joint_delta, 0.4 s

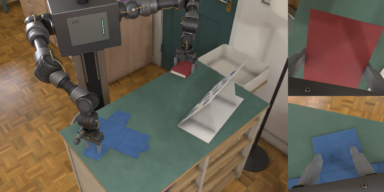R joints 91 2 -127 52 -60 22 13, 646 -138 814, 0 0 -100, -73 -69 0, 56. L joints 25 92 -35 127 -78 -4 72, 305 511 884, 3 -4 -100, 81 59 0, 105. Torso joints 718. Base. Camera 1565 -201 1972, -69 25 -68, 35 94 -1

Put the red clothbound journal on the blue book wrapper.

R501501499503501500502500 L709513297508505509504490 B500500500
